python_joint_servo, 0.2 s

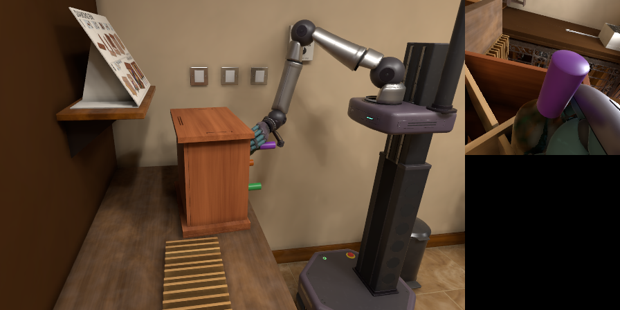R joints 36 68 11 102 -81 -68 -57, 588 -30 243, 91 15 -39, -7 98 21, 67, tips 18 7 125, 22 89 125, 4 89 125, -13 81 122, -27 84 109. Torso joints 845. Base. Camera 819 1027 631, -16 -92 -37, -99 17 2
arm.servo_j([0.620, 1.181, 0.185, 1.772, -1.414, -1.182, -0.990])
arm.gripper.move(0.067)
arm.move_thumb(0.018, 0.007, 0.125)
arm.move_index(0.022, 0.089, 0.125)
arm.move_middle(0.004, 0.089, 0.125)
arm.move_ring(-0.013, 0.081, 0.122)
arm.move_little(-0.027, 0.084, 0.109)
torso.move(0.845)
base.move(0.000, 0.000, 0.000)

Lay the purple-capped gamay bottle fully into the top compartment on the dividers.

arm.servo_j([0.633, 1.228, 0.188, 1.737, -1.438, -1.227, -0.960])
arm.gripper.move(0.052)
arm.move_thumb(0.016, 0.057, 0.111)
arm.move_index(0.020, 0.058, 0.121)
arm.move_middle(0.004, 0.073, 0.123)
arm.move_ring(-0.012, 0.076, 0.121)
arm.move_little(-0.028, 0.084, 0.109)
